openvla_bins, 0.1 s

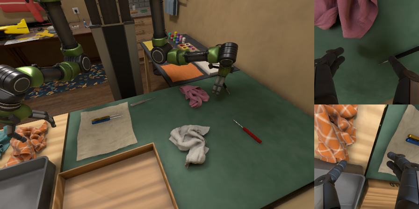R -491 109 585, 10 67 73, 77 -52 37, 95, tips 0 -56 146, 12 55 147, -12 55 146. L 361 -107 827, 4 72 69, 54 -60 59, 104, tips 0 61 146, 12 -60 146, -12 -60 147. Base. Camera 600, -4 -71 -70

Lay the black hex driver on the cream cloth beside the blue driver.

128 128 128 128 128 128 192 128 128 128 128 128 128 128 128 128 137 121 138 126 119 120 211 128 128 128 128 128 128 128 128 128 128 128 128
